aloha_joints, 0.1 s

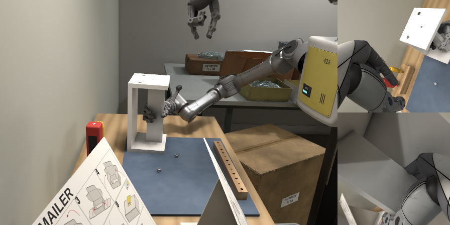R joints 34 46 -52 91 20 13 123, 700 -104 157, 3 100 0, 100 -3 3, 20, tips 15 25 131, 24 67 131, 6 55 131, -11 66 131. L joints 150 51 -119 108 119 -54 32, 583 70 490, 1 30 -95, -82 54 16, 12, tips 15 -31 134, 16 -71 135, 7 -47 80, -11 -43 71. Torso joints 682. Base. Camera 805 1023 590, -13 -93 -35, -99 12 6
[2.626, 0.885, -2.082, 1.887, 2.079, -0.939, 0.554, 0.11, 0.015, -0.031, 0.134, 0.016, -0.071, 0.135, 0.007, -0.047, 0.080, -0.011, -0.043, 0.071, 0.591, 0.804, -0.912, 1.595, 0.356, 0.223, 2.149, 0.19, 0.015, 0.025, 0.131, 0.024, 0.067, 0.131, 0.006, 0.055, 0.131, -0.011, 0.066, 0.131, 0.682, 0.000, 0.000, 0.000]

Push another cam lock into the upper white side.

[2.554, 0.881, -2.115, 1.979, 1.908, -0.828, 0.703, 0.12, 0.015, -0.031, 0.134, 0.016, -0.071, 0.136, 0.007, -0.047, 0.080, -0.011, -0.043, 0.071, 0.585, 0.798, -0.909, 1.585, 0.350, 0.233, 2.136, 0.05, 0.010, 0.067, 0.115, 0.022, 0.052, 0.126, 0.006, 0.048, 0.128, -0.011, 0.062, 0.130, 0.682, 0.000, 0.000, 0.001]
